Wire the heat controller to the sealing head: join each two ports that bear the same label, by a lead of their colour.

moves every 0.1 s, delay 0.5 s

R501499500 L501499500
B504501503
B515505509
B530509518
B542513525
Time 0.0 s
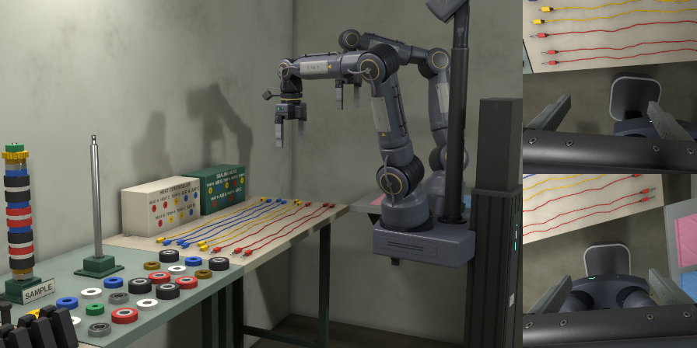C509 R572530799500600500558500581110e647491805 L519555736501600500558499582110e576493682

B549516530
B553518533
B552517532
B545515528
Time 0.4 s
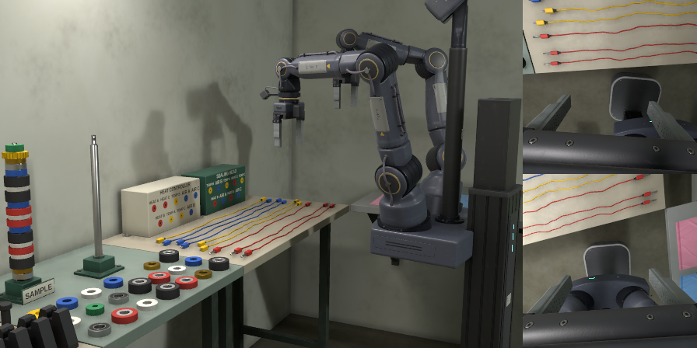C509 R564529799500600500556500583110e638491807 L514555734500600500556500583110e571493683

R504499499 B536512522
B523507514
hold
hold
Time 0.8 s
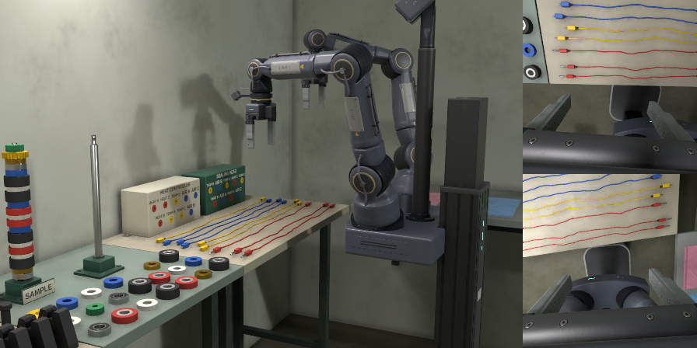C509 R534530799501600500548500588110e609491814 L490555729501600500547499588110e554493683

hold
hold
hold
hold
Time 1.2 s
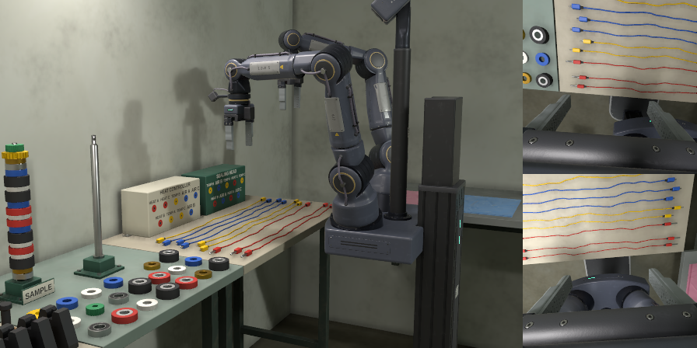C509 R520530797501600500544500590110e595491816 L480555726501600500543499590110e546493682

hold
hold
R501502500 L501502500
R501509500e499509500 L501508500e499509500
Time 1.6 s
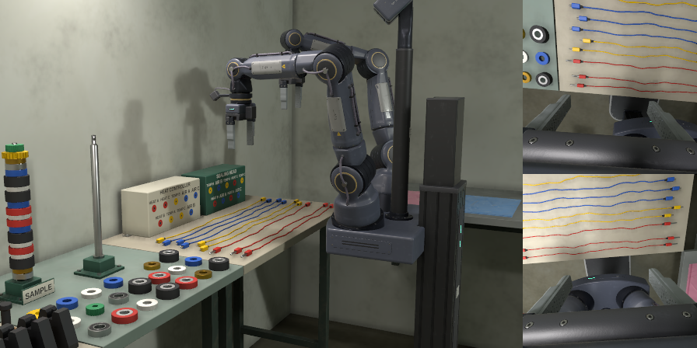C509 R521530797500600500544500590110e595491816 L480555726501600500543499590110e546493683

R501517500e499518500 L501516500e499518500
R502523500e500522500 L501523500e500522501
R501524500e501521500 L501525500e500521501
R501523500e500521500 L502523501e499521500
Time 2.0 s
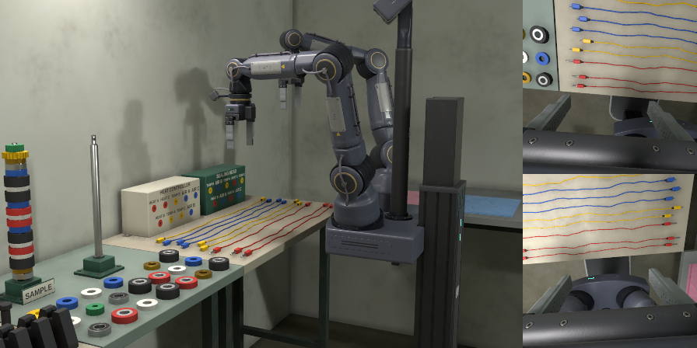C509 R521530797500600500544500590110e595491816 L480555726501600500543499590110e546493683

R501520500e500520500 L501519500e499521500
R502520500e500520500 L501519499e500520500
R502519500e500520500 L501519500e500520500
R501514500e498521500 L501514500e500520500
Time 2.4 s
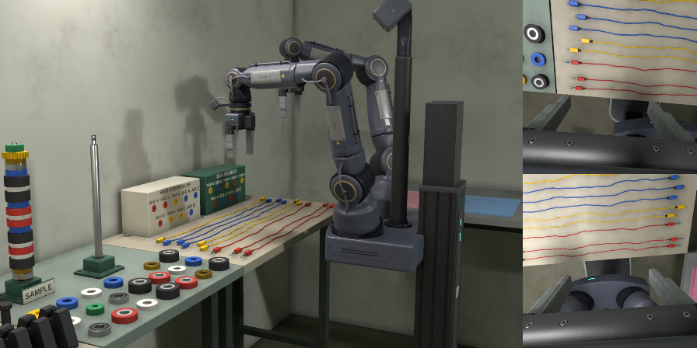C509 R521540797500600500544500590110e595499816 L480565726501600500543499590110e545501683

R501506500e498514499 L501506500e500514500
hold
hold
hold
